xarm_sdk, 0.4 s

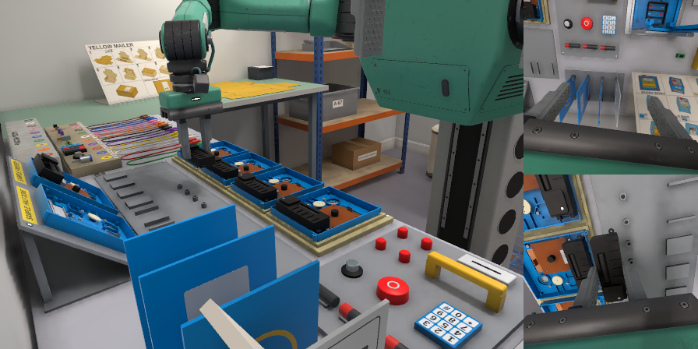R 540 -178 77, 0 0 -100, 99 11 0, 33. L 545 366 293, 0 0 -100, 0 100 0, 110. Camera 755 533 307, -42 -83 -37, -88 47 -5
right.set_servo_cartesian([539.8, -178.3, 76.9, 179.8, 0.1, 96.1])
right.set_gripper_position(255)
left.set_servo_cartesian([545.2, 365.8, 293.0, -179.9, -0.1, -180.0])
left.set_gripper_position(850)

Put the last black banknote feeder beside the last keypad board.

right.set_servo_cartesian([514.3, -280.9, 74.6, 179.9, 0.2, 96.4])
right.set_gripper_position(178)
left.set_servo_cartesian([545.2, 365.1, 292.9, -180.0, -0.1, -180.0])
